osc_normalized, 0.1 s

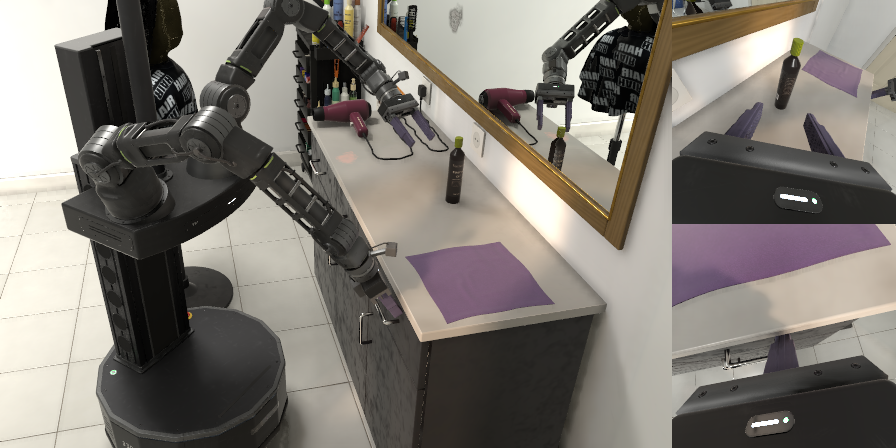R 688 24 745, 37 37 -85, 71 -71 0, 0. L 493 538 943, 79 -30 -53, -35 -94 0, 69. Camera 1185 -1046 1692, -45 73 -52, 85 53 0

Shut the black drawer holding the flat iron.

[-0.011, -0.009, -0.001, -0.004, 0.006, 0.000, 1.00, -0.001, 0.001, 0.000, 0.000, 0.000, 0.000, -0.25]
